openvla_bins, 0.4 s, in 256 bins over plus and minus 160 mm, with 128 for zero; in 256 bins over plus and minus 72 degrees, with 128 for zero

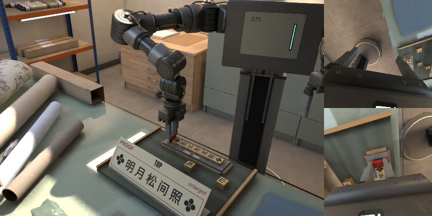R 38 99 1117, -1 88 47, 64 -36 68, 28. L 484 6 878, 0 88 48, -96 13 -24, 110. Camera 678, 0 -88 -48

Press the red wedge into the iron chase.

129 135 130 128 128 128 46 128 128 128 128 128 128 255
